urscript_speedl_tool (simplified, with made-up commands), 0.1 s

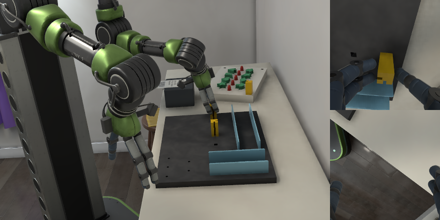R -129 482 756, 0 100 0, 63 0 -78, 126, tips 0 -75 146, 12 74 147, -12 74 147. L 100 594 1258, 26 97 -2, 6 0 100, 27, tips 0 23 145, 12 -21 147, -12 -21 147. Base. Camera 656, -4 42 90, 99 11 0

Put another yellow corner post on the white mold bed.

right: speedl(in_tool([0.000, 0.000, 0.000, 0.00, 0.00, 0.00]), a=5)
right: rq_move(0)
right: set_thumb([0.000, 0.000, 0.000])
right: set_index([0.000, 0.000, 0.000])
right: set_middle([0.000, 0.000, 0.000])
left: speedl(in_tool([0.000, 0.000, 0.000, 0.00, 0.00, 0.00]), a=5)
left: rq_move(247)
left: set_thumb([0.000, 0.000, 0.000])
left: set_index([0.000, 0.021, 0.000])
left: set_middle([0.000, 0.000, 0.000])
set_base([0.000, 0.000, 0.00])
